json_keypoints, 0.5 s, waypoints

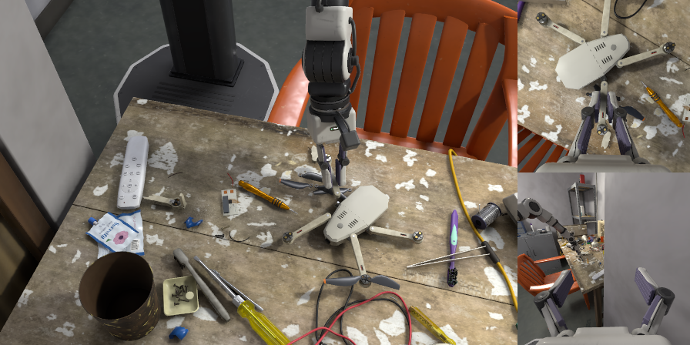R 475 -204 389, 52 85 -7, 85 -52 5, 96. L 640 566 46, 34 17 -93, 46 -89 0, 11. Camera 1229 630 852, -56 -19 -80, -27 96 -4
{"right": {"points": [412.0, -306.1, 397.1, 425.2, -174.0, 385.9, 524.1, -234.3, 391.3]}, "left": {"points": [599.7, 546.0, 157.1, 647.2, 552.4, 45.9, 632.8, 580.3, 45.8]}}

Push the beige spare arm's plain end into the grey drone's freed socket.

{"right": {"points": [412.0, -306.2, 397.0, 425.3, -174.0, 385.9, 524.2, -234.4, 391.4]}, "left": {"points": [605.0, 549.7, 152.8, 649.9, 561.1, 41.7, 640.7, 578.8, 41.6]}}
